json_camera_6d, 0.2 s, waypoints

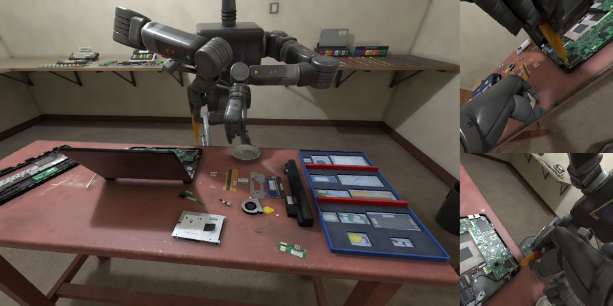R -113 -120 667, -11 83 55, -39 -54 75, 8, tips 16 30 124, 16 60 126, 7 45 63, -10 43 56, -22 41 51. L 5 -54 745, 2 84 54, 18 -53 83, 9, tips 15 -30 125, 15 -64 126, 6 -43 75, -10 -40 66, -21 -39 60. Base. Camera 399, -2 -84 -54
{"right": {"position": [-0.113, -0.120, 0.667], "rotation": [-0.915, 0.133, -0.380, -0.388, -0.540, 0.747], "gripper": 0.008, "thumb": [0.016, 0.030, 0.124], "index": [0.016, 0.060, 0.126], "middle": [0.007, 0.045, 0.063], "ring": [-0.010, 0.043, 0.056], "little": [-0.022, 0.041, 0.051]}, "left": {"position": [0.005, -0.054, 0.745], "rotation": [-0.984, -0.080, 0.160, 0.178, -0.535, 0.826], "gripper": 0.009, "thumb": [0.015, -0.030, 0.125], "index": [0.015, -0.064, 0.126], "middle": [0.006, -0.043, 0.075], "ring": [-0.010, -0.040, 0.066], "little": [-0.021, -0.039, 0.060]}, "base": [0.000, 0.000, 0.000]}

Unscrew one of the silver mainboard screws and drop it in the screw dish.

{"right": {"position": [-0.113, -0.120, 0.668], "rotation": [-0.916, 0.133, -0.379, -0.388, -0.539, 0.747], "gripper": 0.000, "thumb": [0.017, 0.040, 0.121], "index": [0.017, 0.051, 0.123], "middle": [0.007, 0.045, 0.063], "ring": [-0.010, 0.043, 0.056], "little": [-0.022, 0.041, 0.051]}, "left": {"position": [0.005, -0.054, 0.745], "rotation": [-0.984, -0.079, 0.161, 0.178, -0.535, 0.826], "gripper": 0.009, "thumb": [0.015, -0.029, 0.124], "index": [0.015, -0.064, 0.126], "middle": [0.006, -0.044, 0.074], "ring": [-0.010, -0.039, 0.066], "little": [-0.021, -0.039, 0.059]}, "base": [0.000, 0.000, 0.000]}
